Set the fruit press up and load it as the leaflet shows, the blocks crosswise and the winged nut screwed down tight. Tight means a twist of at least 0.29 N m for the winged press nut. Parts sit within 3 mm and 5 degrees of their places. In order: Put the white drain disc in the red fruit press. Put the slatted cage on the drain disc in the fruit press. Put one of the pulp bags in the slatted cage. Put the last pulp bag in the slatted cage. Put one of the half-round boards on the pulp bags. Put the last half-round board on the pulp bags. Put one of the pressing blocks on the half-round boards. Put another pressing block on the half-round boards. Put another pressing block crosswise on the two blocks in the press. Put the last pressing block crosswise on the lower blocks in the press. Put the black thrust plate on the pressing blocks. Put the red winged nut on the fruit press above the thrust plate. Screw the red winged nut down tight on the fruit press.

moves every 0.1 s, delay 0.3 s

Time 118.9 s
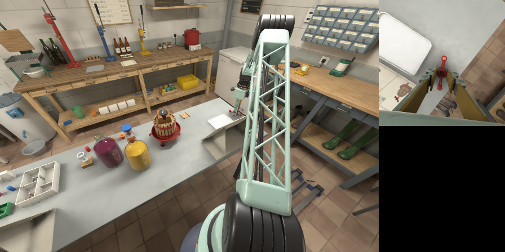C544 R600691495500600500554500584033e577530409

R500489500
R498476499
R492462496
R484455493
R474454489
R466459486499499500500
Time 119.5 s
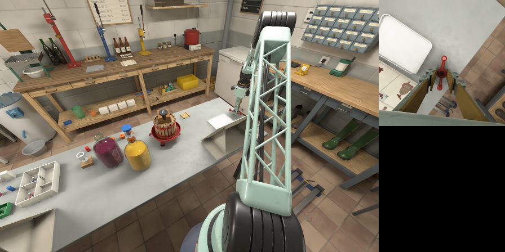C544 R600687495500600500554500584033e577526407

R462465483
R459468482
R457470481
R456473481497499501500
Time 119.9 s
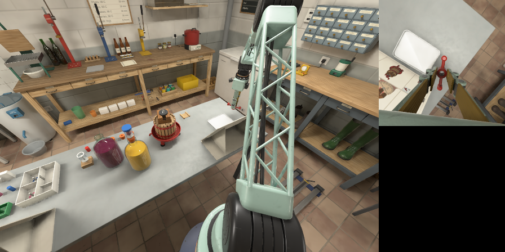C544 R590668490501600502553498585033e569510399

R456474480
R455476480
R453477480
R453479480499499501500
